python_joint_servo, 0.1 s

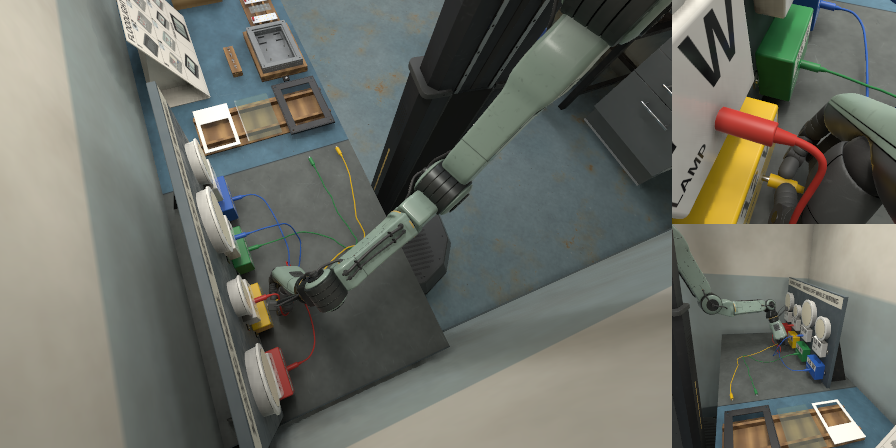R joints 63 19 71 -26 -78 127, 273 -572 37, 34 -40 -85, -94 -8 -34, 0, tips 20 43 129, 25 66 132, 8 54 76, -13 52 68. Torso joints 744. Base. Camera 430 -509 946, -35 15 -92, 24 97 7
arm.servo_j([1.099, 0.329, 1.233, -0.452, -1.364, 2.223])
arm.gripper.move(0.000)
arm.move_thumb(0.020, 0.043, 0.129)
arm.move_index(0.025, 0.066, 0.132)
arm.move_middle(0.008, 0.054, 0.076)
arm.move_ring(-0.013, 0.052, 0.068)
torso.move(0.744)
base.move(0.000, 0.000, 0.000)

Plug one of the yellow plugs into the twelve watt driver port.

arm.servo_j([1.099, 0.341, 1.218, -0.451, -1.361, 2.223])
arm.move_thumb(0.024, 0.061, 0.119)
arm.move_index(0.028, 0.048, 0.121)
arm.move_middle(0.008, 0.054, 0.075)
